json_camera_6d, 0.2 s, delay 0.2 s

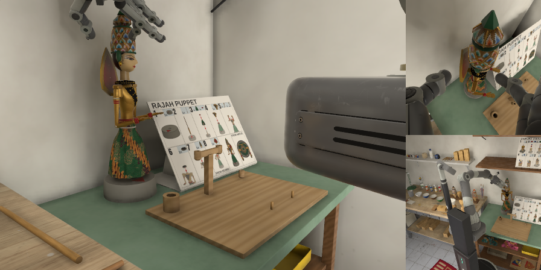R -230 -260 779, -10 53 84, 99 -2 13, 79, tips 0 -52 176, 30 121 161, 0 50 178, -30 123 159. Base. Camera 347, 0 -98 -19
{"arm": {"position": [-0.230, -0.260, 0.779], "rotation": [-0.083, -0.845, 0.528, 0.992, -0.018, 0.127], "gripper": 0.079, "thumb": [0.000, -0.052, 0.176], "index": [0.030, 0.121, 0.161], "middle": [0.000, 0.050, 0.178], "ring": [-0.030, 0.123, 0.159]}, "base": [0.000, 0.000, 0.000]}

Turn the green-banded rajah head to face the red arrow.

{"arm": {"position": [-0.202, -0.278, 0.775], "rotation": [-0.142, -0.935, 0.326, 0.953, -0.039, 0.301], "gripper": 0.080, "thumb": [0.000, -0.052, 0.176], "index": [0.030, 0.124, 0.157], "middle": [0.000, 0.051, 0.178], "ring": [-0.030, 0.125, 0.157]}, "base": [0.000, 0.000, 0.000]}
